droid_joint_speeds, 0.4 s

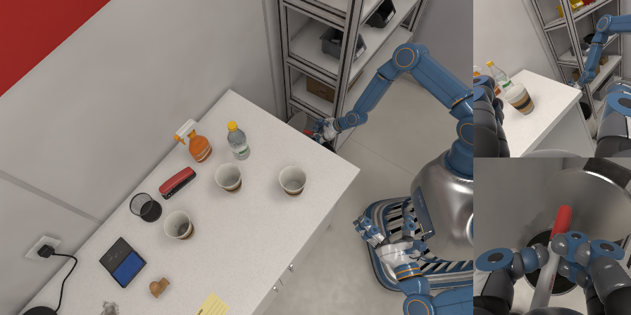R joints 65 63 28 104 0 -31 35, 493 -441 624, 68 -16 -71, -25 -97 -2, 4, tips 0 -14 107, 15 8 107, -16 16 110. L joints -2 14 -20 109 69 88 -55, 432 117 1129, 11 -99 -7, -94 -8 -32, 115, tips 0 72 116, 15 -71 117, -15 -71 117. Torso joints 71. Camera 685 332 2076, 12 -44 -89, -98 8 -17

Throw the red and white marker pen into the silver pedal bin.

[-0.15, 0.65, -0.13, -0.56, 0.28, -0.34, 0.03, 1.00, 0.000, 0.000, 0.000, 0.000, 0.000, 0.000, 0.000, 0.000, 0.000, 0.03, 0.00, 0.04, 0.00, -0.01, -0.01, 0.00, 0.00, 0.000, 0.000, 0.000, 0.000, 0.000, 0.000, 0.000, 0.000, 0.000, 0.002]
